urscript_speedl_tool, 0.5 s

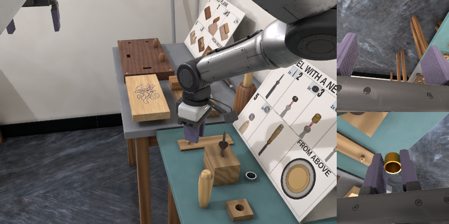R 70 499 695, 0 100 0, -48 0 -88, 23. L -321 236 771, 0 100 0, 98 0 19, 94. Camera 623, 0 53 85, 100 0 0

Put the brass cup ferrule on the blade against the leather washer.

speedl(in_tool([0.133, -0.037, -0.095, 0.00, 0.00, 0.00]), a=5) # right
rq_move(254) # right
speedl(in_tool([0.000, 0.000, 0.000, 0.00, 0.00, 0.00]), a=5) # left
rq_move(0) # left
